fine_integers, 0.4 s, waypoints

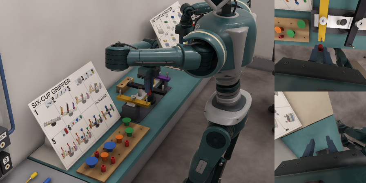R 326 -359 172, 0 -1 -100, -98 17 0, 39. L 301 140 165, -1 1 -100, -16 -99 -1, 17. Base. Camera -352 1485 1027, 40 -76 -50, -88 -47 0
32552,-35853,17202,20143,-24002,33,3872,30118,13951,16514,-31239,2571,122,1670,0,0,0

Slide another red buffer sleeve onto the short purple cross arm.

32561,-35884,17187,20150,-24011,18,3873,31794,-1502,17420,-30900,5759,36,0,-1,0,1
